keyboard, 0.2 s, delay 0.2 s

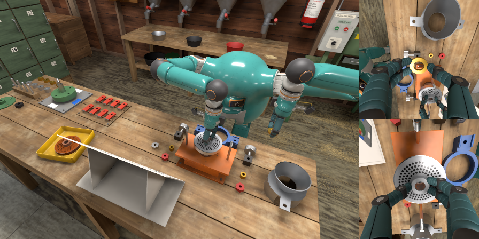R 115 565 533, -2 100 3, 44 -2 90, 29, tips 0 -22 145, 12 23 146, -12 23 147. L 343 482 496, 0 100 0, -45 0 -89, 30, tips 0 25 145, 12 -23 146, -12 -22 146. Base. Camera 726, 0 66 76, 100 1 0

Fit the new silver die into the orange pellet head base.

R> f5 x15 L> x15
